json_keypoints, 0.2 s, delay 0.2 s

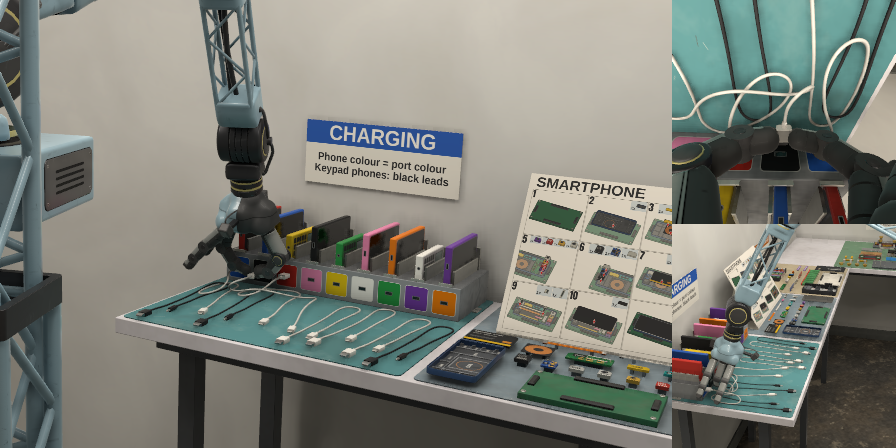R 797 -200 33, 27 -4 -96, 30 95 5, 8, tips 0 -17 158, 30 124 157, 0 14 161, -30 124 157. Camera -938 -542 495, 97 10 -20, 12 -99 5
{"arm": {"points": [765.1, -195.6, 148.9, 792.9, -213.4, 32.7, 801.3, -186.7, 33.9], "thumb": [0.0, -17.0, 157.8], "index": [30.3, 123.9, 157.4], "middle": [0.0, 14.3, 161.4], "ring": [-30.3, 124.3, 157.1]}}

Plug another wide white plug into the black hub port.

{"arm": {"points": [767.9, -199.2, 149.2, 797.1, -211.3, 33.0, 802.9, -192.2, 34.2], "thumb": [0.0, -7.0, 151.8], "index": [30.3, 126.4, 155.6], "middle": [0.0, -1.2, 152.6], "ring": [-30.3, 126.6, 155.5]}}
